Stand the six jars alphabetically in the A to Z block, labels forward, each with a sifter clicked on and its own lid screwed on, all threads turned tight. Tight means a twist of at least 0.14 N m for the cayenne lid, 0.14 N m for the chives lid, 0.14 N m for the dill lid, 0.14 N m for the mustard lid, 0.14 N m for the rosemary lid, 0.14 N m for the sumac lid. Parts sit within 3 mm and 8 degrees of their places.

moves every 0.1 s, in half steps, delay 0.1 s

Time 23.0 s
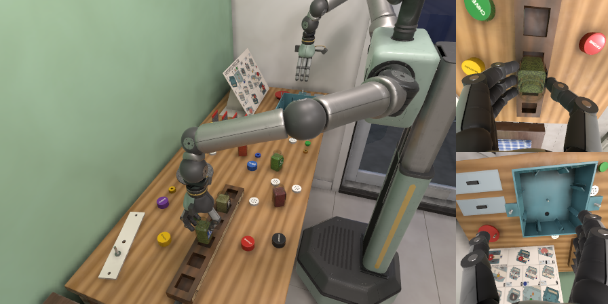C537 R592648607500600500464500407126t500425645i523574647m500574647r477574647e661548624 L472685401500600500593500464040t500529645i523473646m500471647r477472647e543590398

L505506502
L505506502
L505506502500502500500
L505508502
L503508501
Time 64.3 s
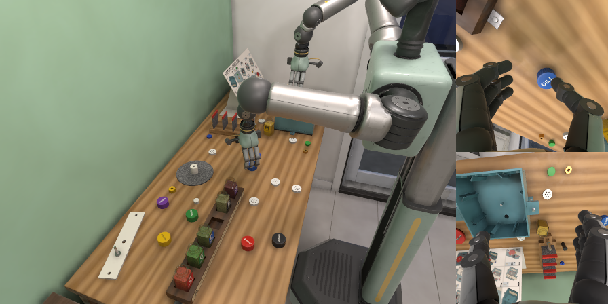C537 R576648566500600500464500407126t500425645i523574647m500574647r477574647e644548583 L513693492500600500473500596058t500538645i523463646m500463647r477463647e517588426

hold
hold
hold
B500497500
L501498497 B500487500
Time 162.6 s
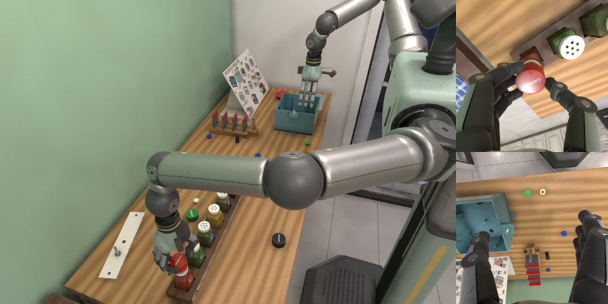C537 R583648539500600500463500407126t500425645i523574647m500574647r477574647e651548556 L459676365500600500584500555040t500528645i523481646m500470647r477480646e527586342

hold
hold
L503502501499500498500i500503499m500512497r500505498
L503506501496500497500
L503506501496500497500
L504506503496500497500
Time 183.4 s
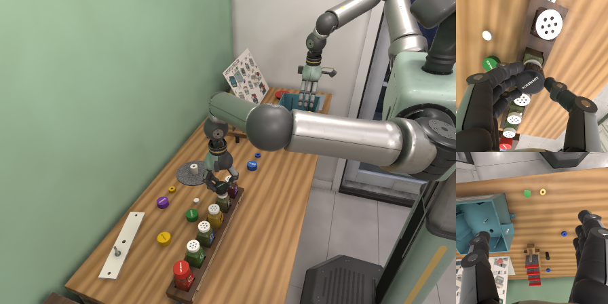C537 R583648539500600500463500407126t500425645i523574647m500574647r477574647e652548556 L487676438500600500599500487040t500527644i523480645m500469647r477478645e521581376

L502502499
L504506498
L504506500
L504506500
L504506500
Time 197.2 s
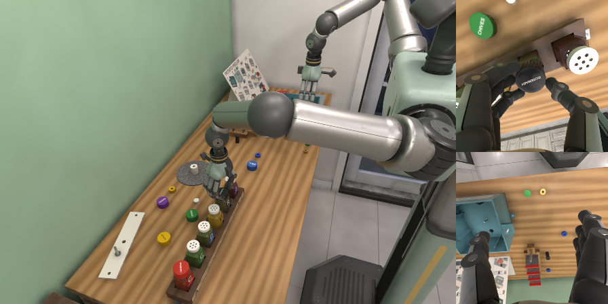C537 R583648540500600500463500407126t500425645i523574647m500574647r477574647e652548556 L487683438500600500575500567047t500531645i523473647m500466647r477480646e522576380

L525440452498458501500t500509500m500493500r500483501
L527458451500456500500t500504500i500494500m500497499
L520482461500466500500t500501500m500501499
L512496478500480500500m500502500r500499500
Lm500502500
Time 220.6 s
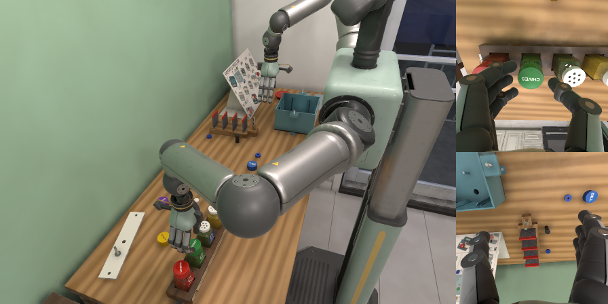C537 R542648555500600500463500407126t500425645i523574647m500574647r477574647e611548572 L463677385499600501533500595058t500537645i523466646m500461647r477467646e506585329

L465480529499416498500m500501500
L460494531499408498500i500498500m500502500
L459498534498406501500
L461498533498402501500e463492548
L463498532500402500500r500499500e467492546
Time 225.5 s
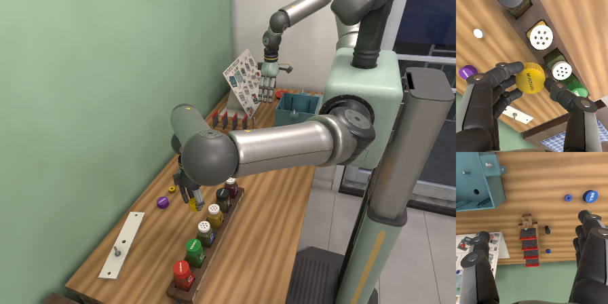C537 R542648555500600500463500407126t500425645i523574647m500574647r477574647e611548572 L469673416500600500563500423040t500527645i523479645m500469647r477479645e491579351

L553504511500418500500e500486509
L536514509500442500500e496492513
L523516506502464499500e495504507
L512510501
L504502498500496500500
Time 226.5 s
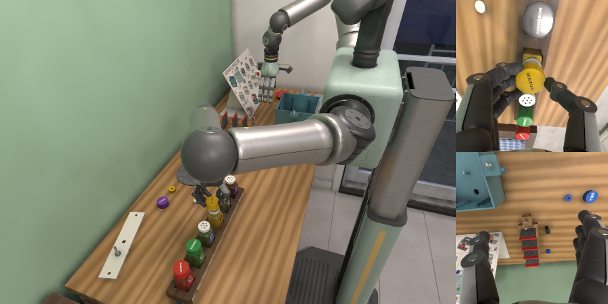C537 R543648555500600500463500407126t500425645i523574647m500574647r477574647e611548572 L480677419500600500595500469040t500527645i523479645m500469647r477479645e491578352

L505508502
L504508500
L504506500
L503506501
L502508499
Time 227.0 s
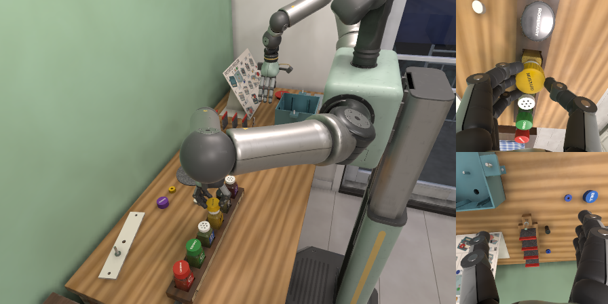C537 R542648555500600500463500407126t500425645i523574647m500574647r477574647e611548572 L480679420500600500595500469040t500527645i523479645m500469647r477479645e490580353

L502510499
L502510499
L502508499
L502508499
L502510499i500502500r500501501
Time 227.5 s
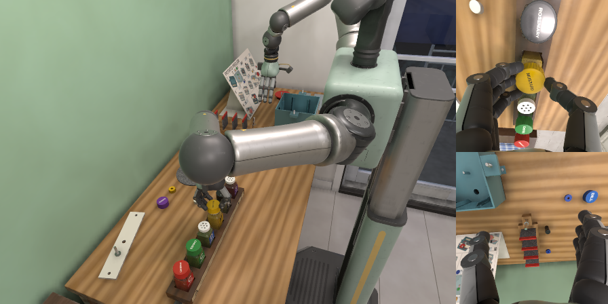C537 R542648555500600500463500407126t500425645i523574647m500574647r477574647e611548572 L480682420500600500595500469040t500527645i523479645m500469647r477479645e489581354

L502510499
L502510499
L502510499
L502498499
hold
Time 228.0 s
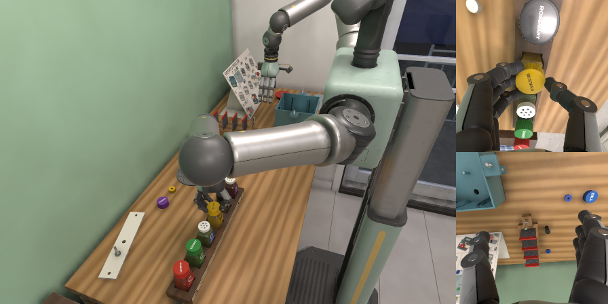C537 R543648555500600500463500407126t500425645i523574647m500574647r477574647e611548572 L480684420500600500595500469040t500527645i523480646m500470647r477479646e489582354

hold
hold
hold
hold
L504500498500518500500
L504502498500542500500
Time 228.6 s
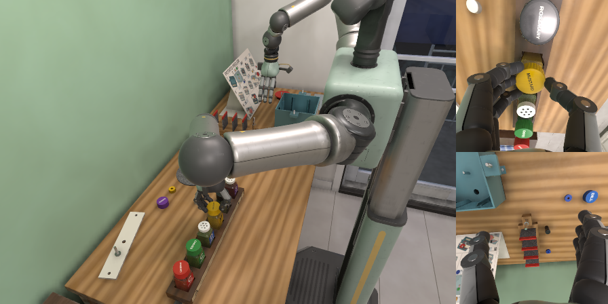C537 R543648555500600500463500407126t500425645i523574647m500574647r477574647e611548572 L480684420500600500595500467040t500527645i523480646m500470647r477479646e489582354

L501504497502572499500r500502499
L501504497502594499500e500492504
L501502497500606500500
L500502500500610500500
L500502500500610500500e498492505
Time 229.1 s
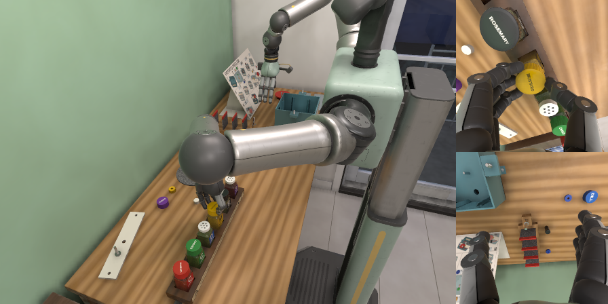C537 R543648555500600500463500407126t500425645i523574647m500574647r477574647e611548572 L480684420500600500543500410040t500527645i523480646m500470647r477479646e489581354

L500502500500612500500
L500502500500612500500e498488510
L500502500502612499500e499500503
L503502501501612497500
L502502499500610500500
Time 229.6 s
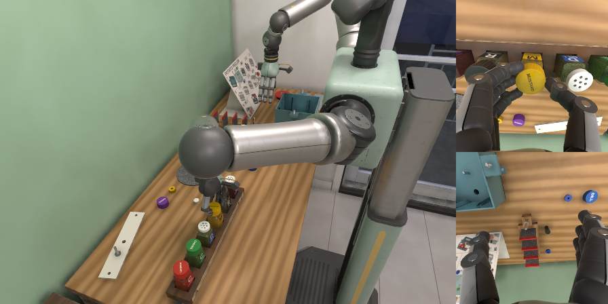C537 R543648555500600500463500407126t500425645i523574647m500574647r477574647e611548572 L480684420500600500452500412040t500527645i523480646m500470647r477479646e489579355

L502502499500610500500
L503502501500610500500
L501502502502610499500e497506504
L503502501502612499500e497512499
L502502499500612500500
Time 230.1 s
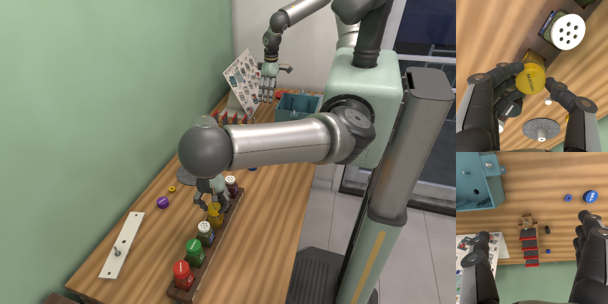C537 R543648555500600500463500407126t500425645i523574647m500574647r477574647e611548572 L480685420500600500400500508040t500527645i523480646m500470647r477479646e489580355

L502502499500612500500
L502502499502610499500
L504500500502610499500
L504500500501610502500e498506501
L503502501501612502500
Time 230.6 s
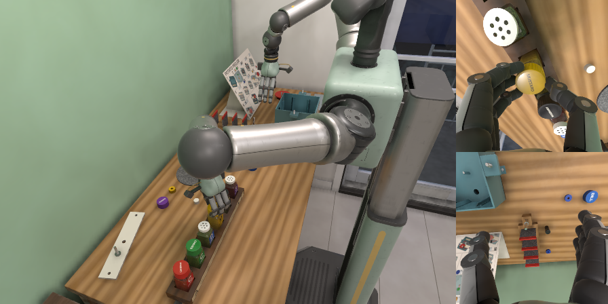C537 R542648555500600500463500407126t500425645i523574647m500574647r477574647e611547572 L480685420500600500457500590040t500527645i523480646m500470647r477479646e489580356

L502502499502612499500
L504500498502610499500
L504502498502610499500
L504502498502610499500e499508503
L504500498500610500500
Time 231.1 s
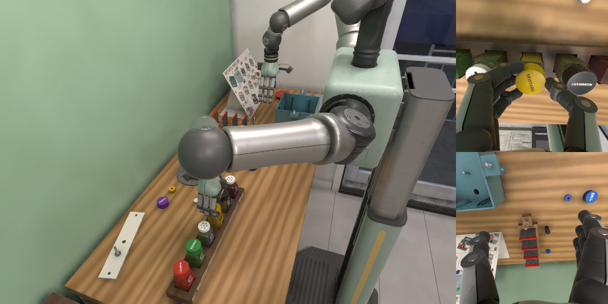C537 R542648555500600500463500407126t500425645i523574647m500574647r477574647e611547572 L480685420500600500548500588040t500527645i523480646m500470647r477479646e489579356

L504500498502604499500
L502500499502580499500
L502500499502554499500
L502500499500528500500
L502500499500508500500
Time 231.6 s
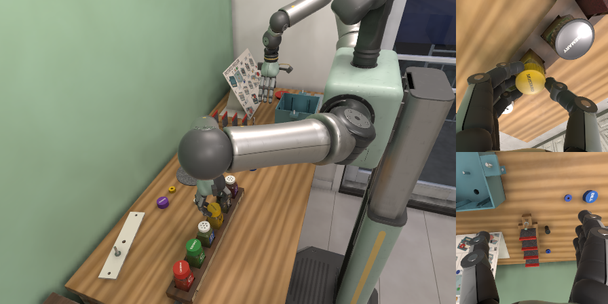C537 R542648555500600500463500407126t500425645i523574647m500574647r477574647e611548572 L480685420500600500597500524040t500527645i523480646m500470647r477479646e489579355

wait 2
L502502499t500494499i500501500m500508499r500501500
Lt500501500i500500501m500500501r500500501
Li500499500m500499500r500499500
Li500499500r500499500
L502500499t500501500i500498500m500499500r500498500
L502496499t500501500i500498500m500499500r500498500
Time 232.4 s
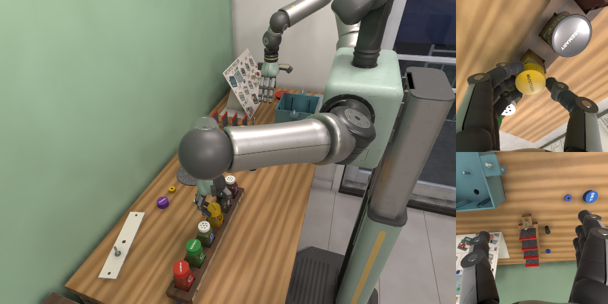C537 R542648555500600500463500407126t500425645i523574647m500574647r477574647e611548572 L480685420500600500598500521043t500529645i523479646m500468647r477478646e489579355

L502488499t500505500i500494500m500495500r500494500
L502482499500498500500t500509500i500488500m500493499r500489500
L502482499500482500500t500507500m500495499
L502486499500460500500t500504500m500498499
L502490499500430500500t500501500i500496500m500501500r500496500e500500504
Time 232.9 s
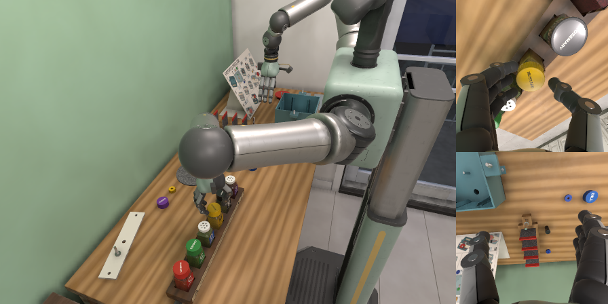C537 R543648555500600500463500407126t500425645i523574647m500574647r477574647e611548572 L480682420500600500595500531056t500536645i523468646m500462646r477468646e490578354

L503496501500406500500m500502500e498502505
L500498500498396501500m500503500
L500500500498390501500
L502500499500388500500e498508501
L502498499501388502500
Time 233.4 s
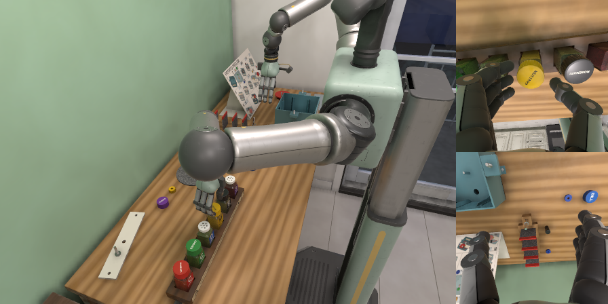C537 R542648555500600500463500407126t500425645i523574647m500574647r477574647e611548572 L480681420500600500544500590054t500536645i523466646m500465646r477466646e489580354

L501498497498390501500
L501500497498390501500
L500500500500390500500e498506501
L500498500500390500500
L499498498498388501500
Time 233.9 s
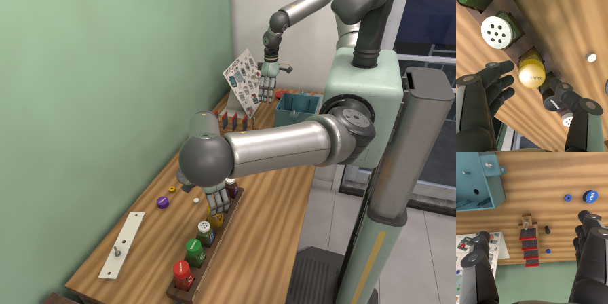C537 R542648555500600500463500407126t500425645i523574647m500574647r477574647e611547572 L480681420500600500436500577054t500536645i523466646m500465646r477466646e489582353

L501500497498388501500
L502498499501390502500e501506497
L504498498501388502500
L503498496498392501500e498500505
L503500496497390499500e497488508
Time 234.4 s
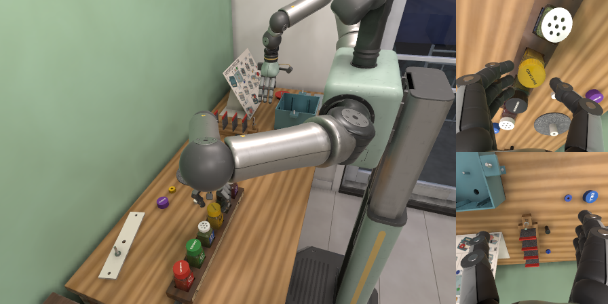C537 R543648555500600500463500407126t500425645i523574647m500574647r477574647e611548572 L480681420500600500402500482054t500536645i523466646m500465646r477466646e489584352

L502502499500392500500
L503508501501396502500e498504501
L502514499500420500500
L501514497500446500500
L504510498500472500500
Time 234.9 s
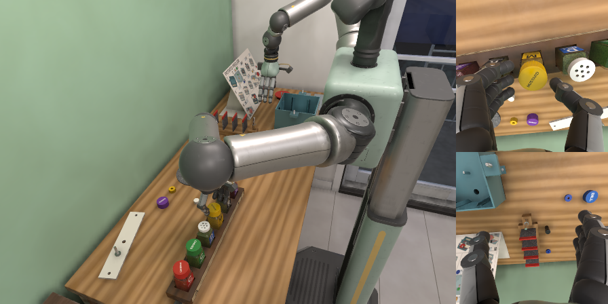C537 R542648555500600500463500407126t500425645i523574647m500574647r477574647e611547572 L480683420500600500448500415054t500536645i523466646m500465646r477466646e489584353

hold
L502498499
hold
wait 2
L502500499t500497500i500503500m500503500r500503500
L502502499t500493500i500507500m500507500r500506500
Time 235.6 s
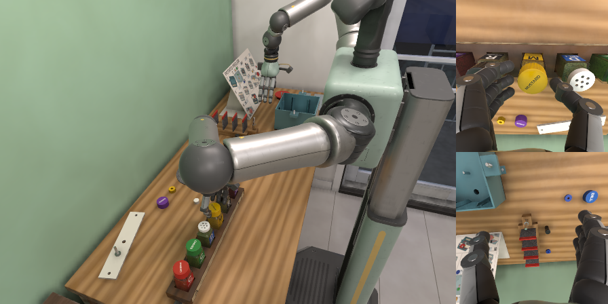C537 R542648555500600500463500407126t500425645i523574647m500574647r477574647e611547572 L480685420500600500459500409053t500536645i523466646m500465646r477466646e489585353

Lt500490500i500510500m500510500r500510500
Lt500488500i500511500m500511500r500511500
Lt500499500i500507500m500507500r500507500
Lt500496499i500499500m500503499r500499500
Lt500490497i500500499m500506498r500499499
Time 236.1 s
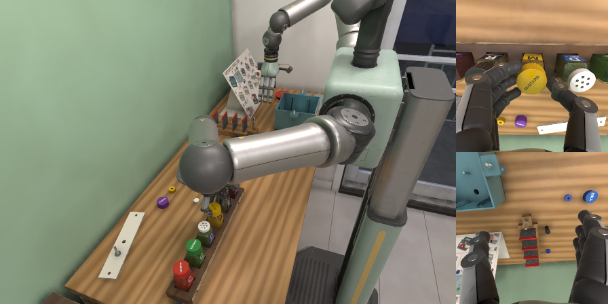C537 R542648555500600500463500407126t500425645i523574647m500574647r477574647e611547572 L480685420500600500458500409042t500531645i523477646m500471647r477477646e489586353

L502500499500504500500t500484495i500502499m500507498r500501499
L502500499500518500500t500486496m500508498
L502502499500540500500t500486496i500505499m500513497r500505499
L502502499500570500500i500505499m500516497e497494508
L502502499500596500500m500517496r500504499
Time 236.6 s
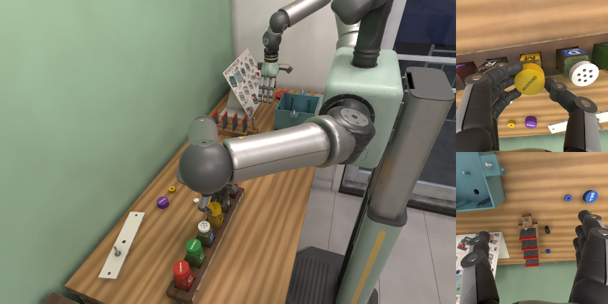C537 R542648555500600500463500407126t500425645i523574647m500574647r477574647e611548572 L480685420500600500432500426040t500526644i523478645m500469647r477478645e489585353

L502502499500606500500r500503500
L502502499502608499500e499490507
L502502499502610499500
L502502499500614500500
L504502498500612500500e497492508
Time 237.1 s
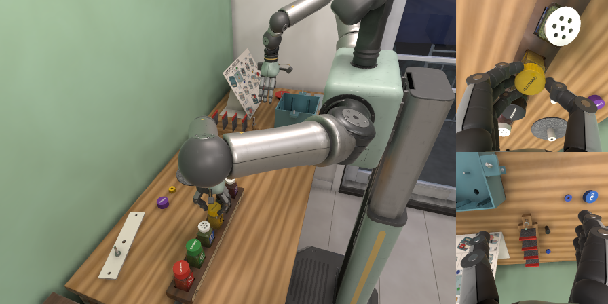C537 R543648555500600500463500407126t500425645i523574647m500574647r477574647e611548572 L480685420500600500401500510039t500526644i523479645m500469647r477479645e489583354

L502502499500610500500
L502502499500612500500e498486510
L503502501502614499500
L504500498502612499500
L504502498502610499500
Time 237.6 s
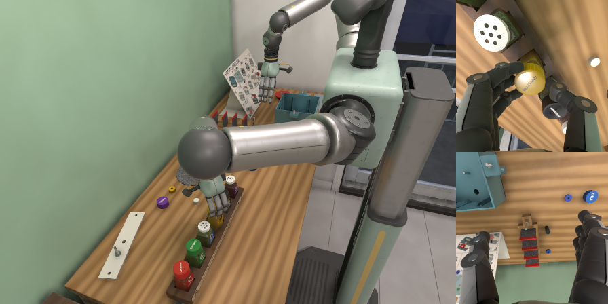C537 R543648555500600500463500407126t500425645i523574647m500574647r477574647e611548572 L480686420500600500470500595040t500526644i523479645m500469647r477479645e488580356

L502502499503612501500e499508498
L502500499503612501500
L504502498502612499500
L502502499500606500500
L502500499500584500500
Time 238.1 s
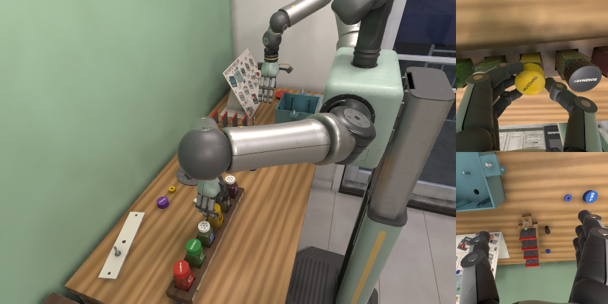C537 R543648555500600500463500407126t500425645i523574647m500574647r477574647e611548572 L480686420500600500567501574039t500527644i523480645m500470646r477479645e488580356

L502500499502554499500
L500500500502528499500
hold
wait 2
L502502499t500493499i500501500m500508499r500501500
Lt500501500i500500501m500501500r500501500
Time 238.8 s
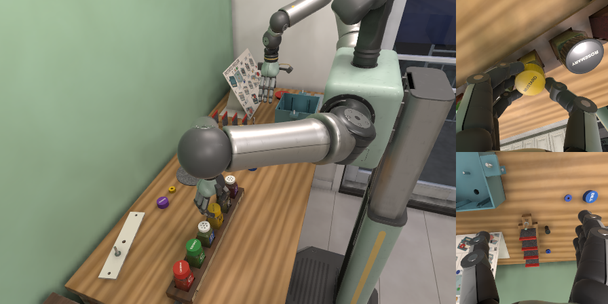C537 R543648555500600500463500407126t500425645i523574647m500574647r477574647e611548572 L480686420500600500583500556040t500527644i523480645m500469647r477480645e488580356

Li500499500m500499500r500499500
hold
Lt500501500i500498500m500499500r500498500
L502496499i500498500m500499500r500498500
L502482499t500505500i500494500m500495500r500493500e504486498
L500468500t500510500i500488501m500492500r500485501e506478499
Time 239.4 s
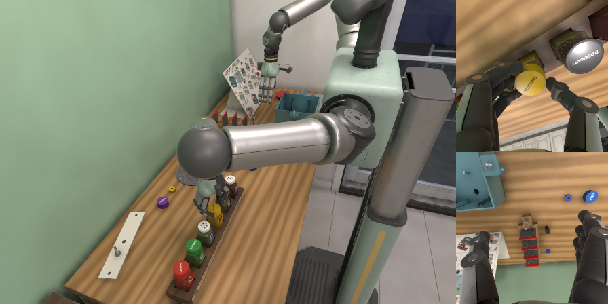C537 R542648555500600500463500407126t500425645i523574647m500574647r477574647e611548572 L480685420500600500583500555045t500530645i523477646m500467647r477477645e489579356

L496452502500494500500t500511500i500487501m500492500r500485501
L487444506500482500500t500507500i500490501m500495500r500490501
L469458518500460500500i500494500m500499500
L447480529500438500500i500497500m500501500
L432494539498418501500m500502500
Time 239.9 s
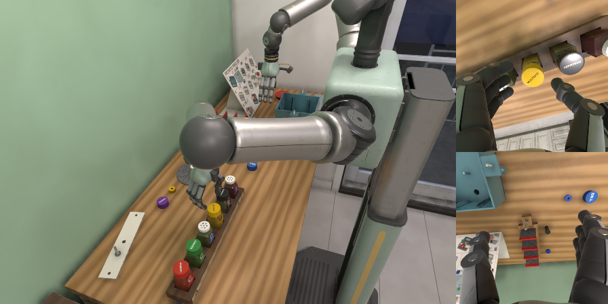C537 R543648555500600500463500407126t500425645i523574647m500574647r477574647e611548572 L473674424500600500564500577061t500538645i523464646m500460647r477463647e489574358

L421498544498406501500m500503500e475504562
L421500547500404500500e476508564
L421500544501404502500e477514565
L423502543499402503500
L423510543499402503500
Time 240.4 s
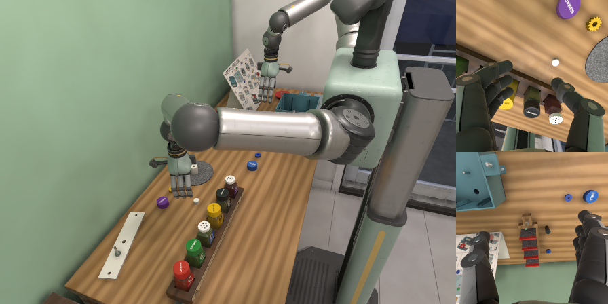C537 R542648555500600500463500407126t500425645i523574647m500574647r477574647e611548572 L451675437501600500479500598058t500539645i523464646m500463647r477463647e483577376

L420534545501400502500
L420560545501402502500
L427582541499410503500
L434590538499418503500
L453570526501440502500
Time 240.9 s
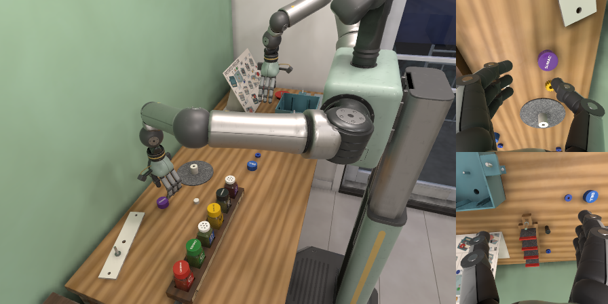C537 R542648555500600500463500407126t500425645i523574647m500574647r477574647e611548572 L430692449501600500411501545058t500539645i523464646m500463647r477463647e479595400

L470544515501462502500
L487518505499482503500
hold
L503498496501500502500
hold
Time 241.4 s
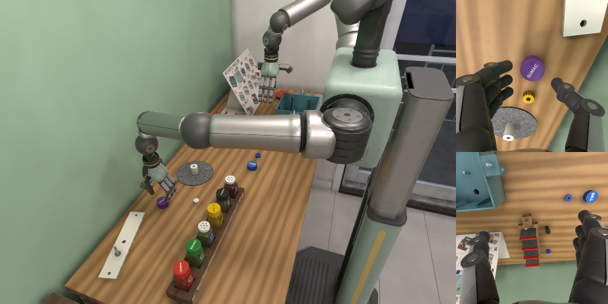C537 R543648555500600500463500407126t500425645i523574647m500574647r477574647e611548572 L426698451500600500404500528058t500539645i523464646m500463647r477463647e480601407

hold
L502498499
hold
L503508496
L503524496
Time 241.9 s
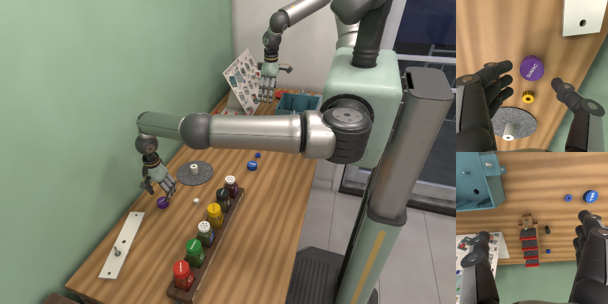C537 R543648555500600500463500407126t500425645i523574647m500574647r477574647e611548572 L425699451500600500404500529058t500539645i523464646m500463647r477463647e480601407

L501536497
L500540496
L502530495
hold
hold
